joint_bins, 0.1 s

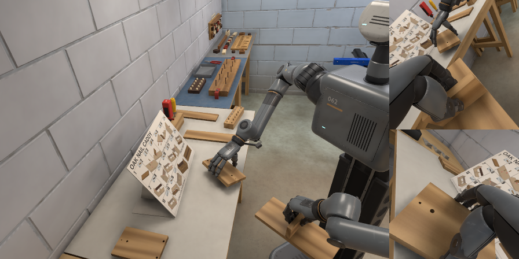R joints -45 64 -10 119 -35 -10 83, 379 -346 45, 29 2 -96, 94 19 29, 96, tips 17 -18 119, 30 110 121, 6 109 124, -18 109 120. L joints 47 75 -76 127 -95 29 151, 328 50 113, 2 -8 -100, -17 98 -8, 9, tips 17 -32 123, 25 -58 125, 6 -57 124, -13 -56 121. Torso joints 759. Base. Camera 834 414 892, -32 -76 -57, -89 44 -8

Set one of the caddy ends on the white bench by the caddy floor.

121 125 140 120 128 153 120 255 128 128 128 128 128 128 128 128 128 128 128 128 128 128 128 127 128 128 128 0 128 128 128 128 128 128 128 128 128 128 128 128 128 128 128 128
